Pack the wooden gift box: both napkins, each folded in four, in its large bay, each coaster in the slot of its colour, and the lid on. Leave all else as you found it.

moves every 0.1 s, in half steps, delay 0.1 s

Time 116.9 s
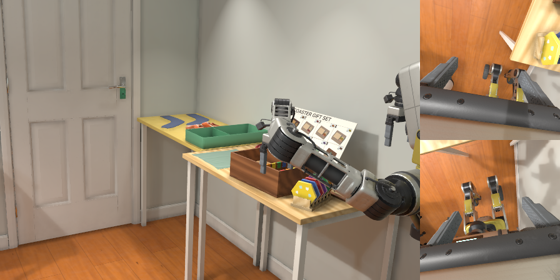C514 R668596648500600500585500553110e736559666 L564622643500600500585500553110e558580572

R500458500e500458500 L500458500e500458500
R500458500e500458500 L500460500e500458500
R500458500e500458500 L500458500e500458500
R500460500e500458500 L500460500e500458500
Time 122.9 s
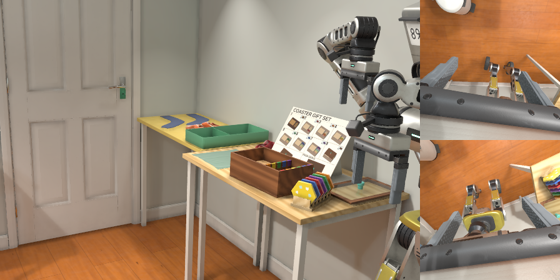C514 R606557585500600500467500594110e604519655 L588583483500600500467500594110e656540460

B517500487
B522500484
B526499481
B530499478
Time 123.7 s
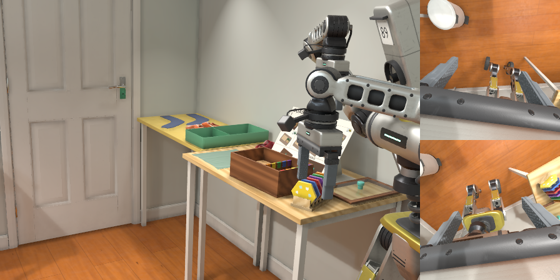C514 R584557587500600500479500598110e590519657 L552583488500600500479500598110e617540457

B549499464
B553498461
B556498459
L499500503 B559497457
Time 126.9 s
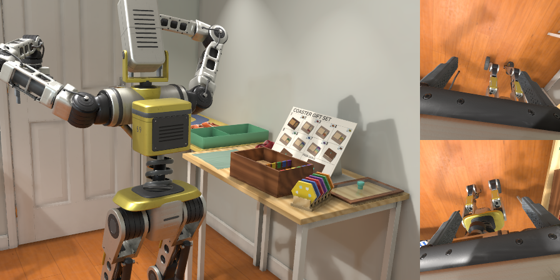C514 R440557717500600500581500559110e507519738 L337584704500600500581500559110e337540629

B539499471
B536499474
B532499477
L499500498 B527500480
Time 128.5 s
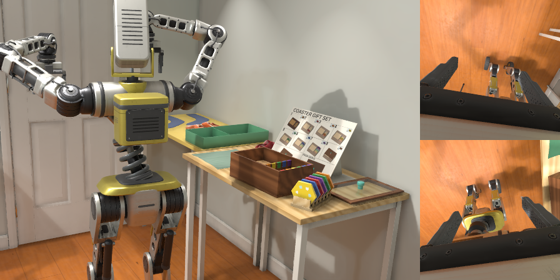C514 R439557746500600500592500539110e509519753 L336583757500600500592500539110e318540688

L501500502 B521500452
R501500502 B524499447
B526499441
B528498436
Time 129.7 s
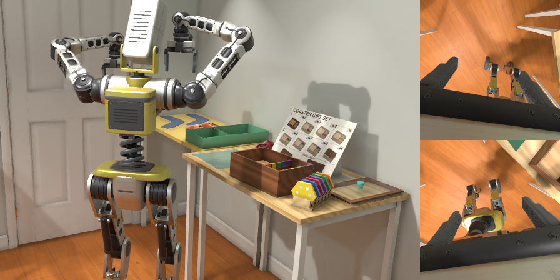C514 R476557770500600500598500478110e537519735 L399583839500600500598500478110e344540793

B537497414
B537497415
B537498417
B536498418
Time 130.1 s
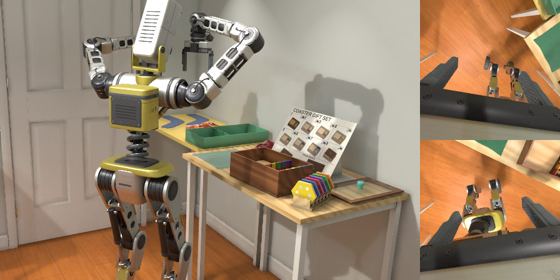C514 R494557772500600500589500454110e544519723 L437583859500600500589500455110e372540828

B534497421
B533497424
B532498427
B530498431
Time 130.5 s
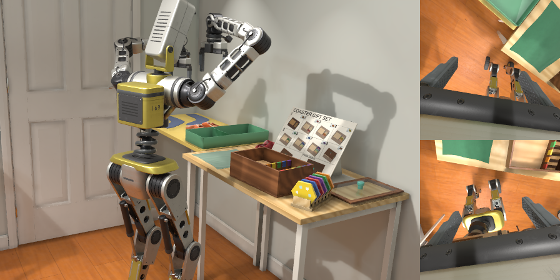C514 R509557771500600500578500437110e547519714 L470583867500600500578500437110e397540848

B528498436
B525499441
B523499447
L498500501 B520499453
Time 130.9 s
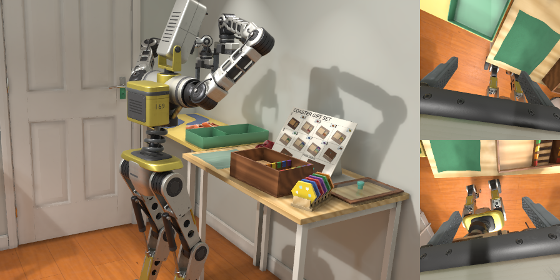C514 R522557767500600500565500424110e549519704 L501583869500600500565500424110e427540864

B518499459
B515500465
L498500501 B512500473
B509500480
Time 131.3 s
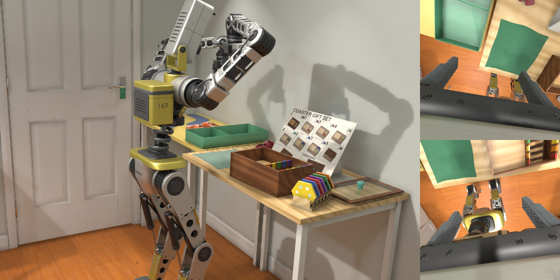C514 R530557763500600500555500416110e549519696 L522584867500600500555500416110e451540872

R498500501 B506500487
L498500501 B503500493
hold
hold
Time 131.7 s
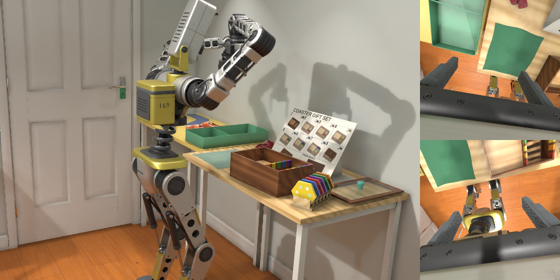C514 R531557762500600500553500415110e549519694 L526584867500600500553500415110e455541873

hold
hold
R502502523513506512500 L519506493494496489500
R504502547525514529496 L540512486486492477496
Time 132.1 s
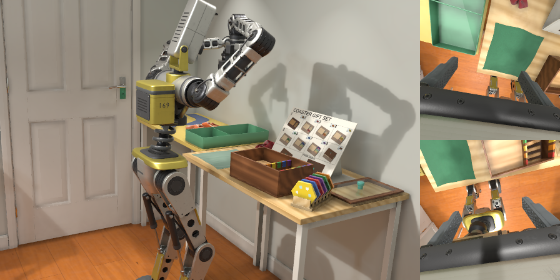C514 R531557764497600503551504414110e550520694 L527584866503600498554497416110e455541873

R512498572540524548500 L562512478477486466500
R523490590548534559497e542552481 L576508474470482457493
R539480592550542565500e540556480 L579496472465478453500
R554474589548546566497e537560479 L574484476462476452497
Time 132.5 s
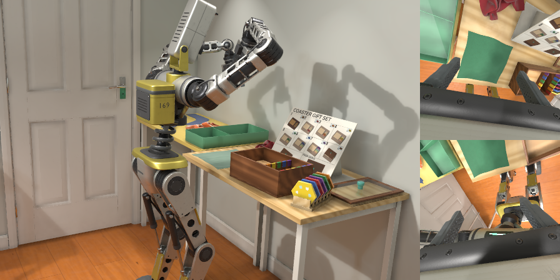C514 R534556779468589533527542413103e556527692 L540586862528595484558470424103e454545876

R573472581544550565500e534564477 L570472482460474452500
R592470570540554566497e528564477 L564462488459472455497
R611472557538556565500e523562475 L557452495457472456500
R626478545535558564497e519560474 L552442503453470457496
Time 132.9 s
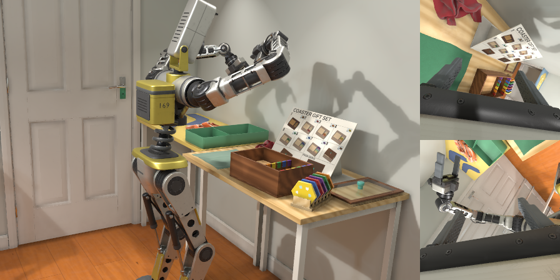C514 R554550797454547575462566435097e564543687 L556578858565569467552428454097e450554879

R640486532533562565500e514558474 L546434511451470458500
R648490518533562565495e511558477 L540430518449470458496
R654492505532562563500e507552478 L535426526446468460500
R655492495532562561495e505546483 L529420534442468461495
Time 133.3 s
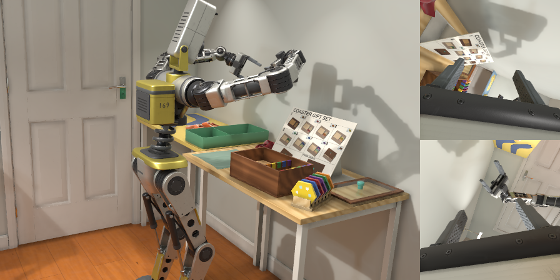C514 R581547801475514596418550472089e567552684 L564565861586537465536407490089e446558880

R644480488534560562500 L524416538436468461500
R630468484539558563494 L521418541427468462494
R611466485539552563500 L515422548422470464500
R596474484538544561494 L508430559419474467494
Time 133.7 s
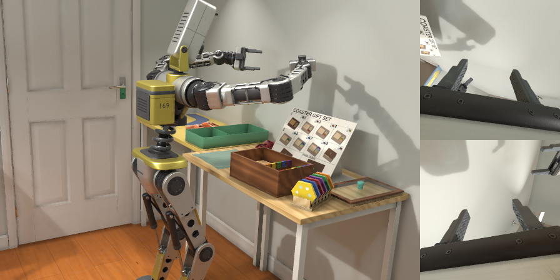C514 R610543799518486597402508519078e568561682 L569548870598496479506410543078e445564881

R580488487536538561500 L500444566415476470500
R569504491535534564495 L495462572415478475495
R557520495533530565500 L493484572412478480500e509518501
R548536498529526564496 L492506575411478482495e509520501
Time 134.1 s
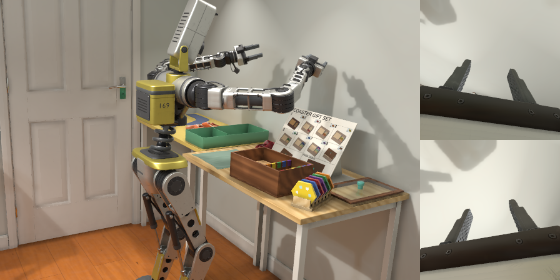C514 R628543796555481581422452540067e572573687 L569537886595470512477461589067e446569882

R540552499527526565500 L490532575413478486500e504514501
R532570501524526568495 L487554572412476490496e506510500
R515594514520524569500 L486582558411476495500
R497612527514522571497 L489606542411478501497
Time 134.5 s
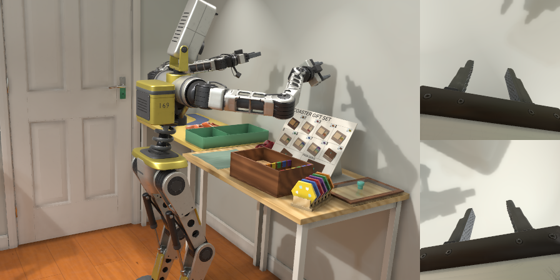C514 R635555797572497569458418540058e573577692 L566546899589479541462517591058e447571882

R473628539509518573500 L489628523413478507500
R453636548504514571497 L485642505417478510497
R434636548500512566500 L480646486422478514500
R422632544495512563500 L476644473427480517500
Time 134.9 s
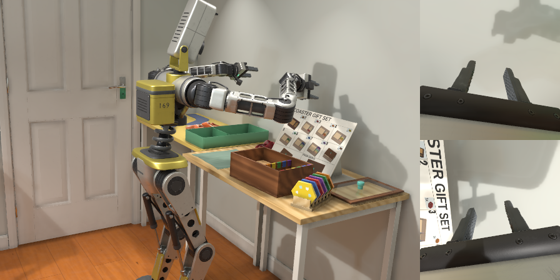C514 R628582805573532560510408537052e575583702 L563574903581515557448564557052e448576882

R409626538491512558500 L468640458433480521500e504516499
R401622532487510555495 L463638449436480524495e504514499
R390616526483508555500 L456630439442480527500e506516498
R385610517480508552500 L448626431444478528500e506520498
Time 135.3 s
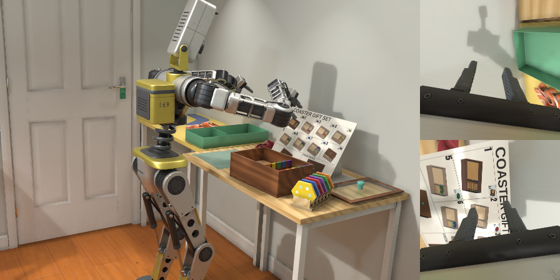C514 R608609813557565551550424541047e574590713 L556604894567554551432572513047e449580882

R378600509477508548500 L439618424445478532500e506516498
R371596501474508547496 L431610418449478535496
R366586492471508544500 L422600411452480538500
R361580483468508543500 L416590404453480542500
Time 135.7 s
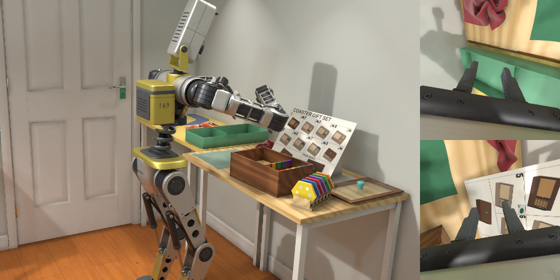C514 R577633813529590532577458548043e571598726 L540631874540587530417548472043e450585881

R359570471463506540500 L406578401454480546500
R363558465462506537497 L403566403459482546497
R384540466467504528500e479522537 L416546417467486539500
R416526472476502521500e492500526 L437528440476490529500e504506499
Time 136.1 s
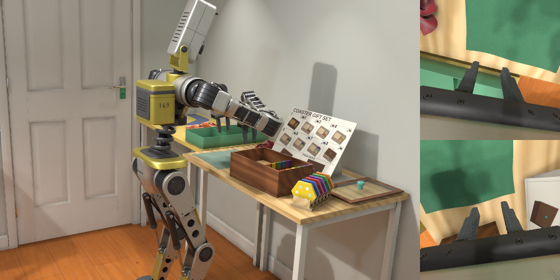C514 R552644808507599509586490551040e567604733 L523644856510599508413513453040e451588880

R458512483487500511500e500492513 L465512468487494517500
R487504494495500504500e501494504
hold
hold
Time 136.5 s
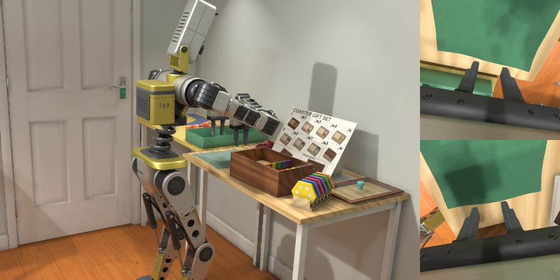C514 R543647804500600500586500551040e566604737 L517646850500600500414500449040e451589880

R499518503 L500520500
R495540504500502500500 L499542498500502500500
R491566503 L499566498
R491582503500502500500 L497582499500502500500
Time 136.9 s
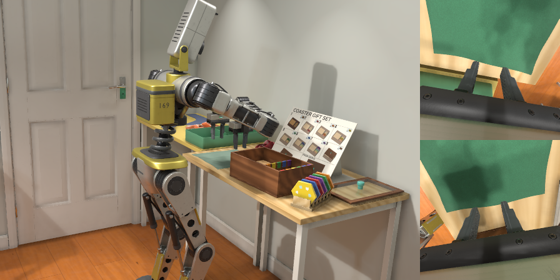C514 R543652805500600500587500550040e565606737 L517652850500600500414500450040e451591880

R492580503 L497578499
R494564502 L499564498502502499500
R498542501 L499544498
R500526500 L499526498
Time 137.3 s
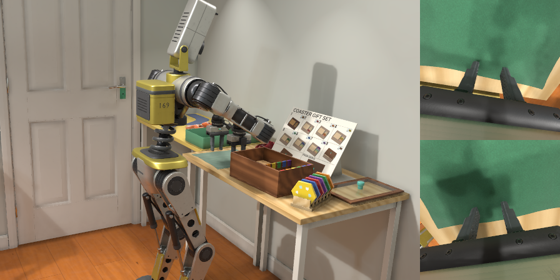C514 R541668805500600500587500549040e561613736 L516669849499600500413500451040e452598878

R500512500 L500512500
hold
hold
hold
R500502500 L500500500
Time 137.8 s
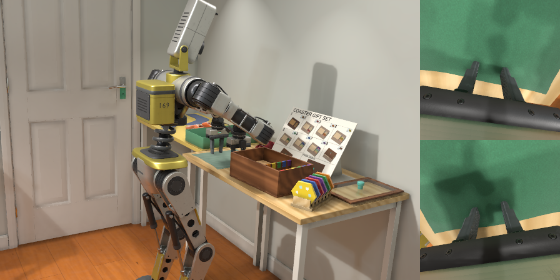C514 R541670805500600500587500550040e560614736 L516670849500600501413500451040e452599877

R500506500 L500504500
R500508500 L500506500
R500508500 L500508500
R500510500
